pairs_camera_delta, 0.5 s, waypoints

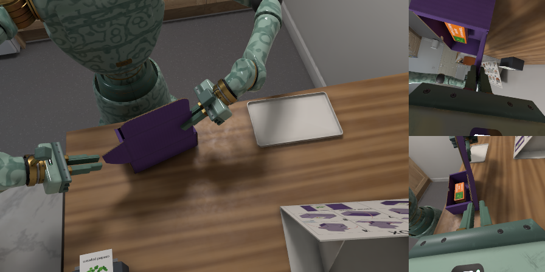R -267 66 794, 77 -6 64, 45 76 -47, 13. L -53 -34 868, -78 57 26, 42 78 -45, 7. Base. Camera 876, -2 -51 -86

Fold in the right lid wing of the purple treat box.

R: position x=+32 y=+3 z=+17 rotation rx=+0.9 ry=+1.2 rz=-1.2 grip=+16 | L: position x=+0 y=+1 z=+0 rotation rx=+0.1 ry=+0.0 rz=+0.1 grip=-7 | base forward=+0 left=+0 turn_left=+0.0
